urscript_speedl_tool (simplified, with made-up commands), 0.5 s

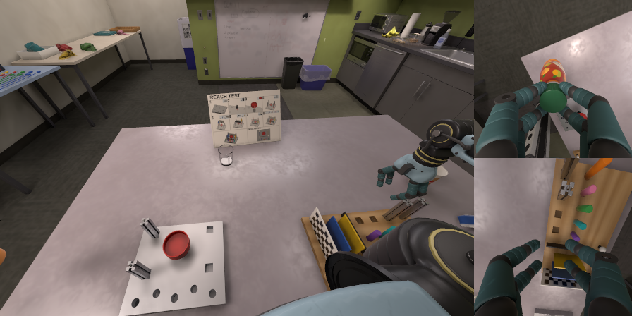R 504 457 319, -1 100 0, 25 0 -97, 36, tips 19 -26 131, 19 26 131, -19 26 131, -19 -26 131. L -613 278 110, 0 100 0, 28 0 96, 16, tips 19 16 130, 19 -16 130, -19 -13 130, -19 12 130. Base. Camera 1424, 0 70 71, 100 0 0

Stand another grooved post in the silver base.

right: speedl(in_tool([0.114, 0.027, 0.072, -0.01, 0.01, 0.21]), a=5)
right: rq_move(173)
right: set_thumb([0.000, 0.000, 0.000])
right: set_index([0.000, 0.000, 0.000])
right: set_middle([0.000, 0.000, 0.000])
right: set_ring([0.000, 0.000, 0.000])
left: speedl(in_tool([-0.001, 0.001, 0.000, 0.00, 0.00, 0.00]), a=5)
left: rq_move(254)
left: set_thumb([0.000, 0.000, 0.000])
left: set_index([0.000, 0.000, 0.000])
left: set_middle([0.000, 0.000, 0.000])
left: set_ring([0.000, 0.000, 0.002])
set_base([0.000, 0.000, 0.000])
